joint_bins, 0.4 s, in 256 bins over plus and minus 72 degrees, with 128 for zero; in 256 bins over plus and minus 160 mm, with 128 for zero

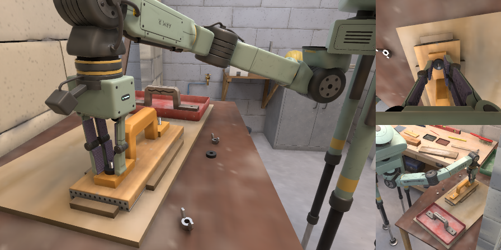R joints -35 107 -90 53 -77 100 -7, 534 578 961, 0 0 -100, 100 9 0, 23. Torso joints 618. Base. Camera 266 811 1169, 42 -82 -38, -88 -47 2

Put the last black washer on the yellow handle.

128 128 128 128 128 128 128 71 128 128 128 128
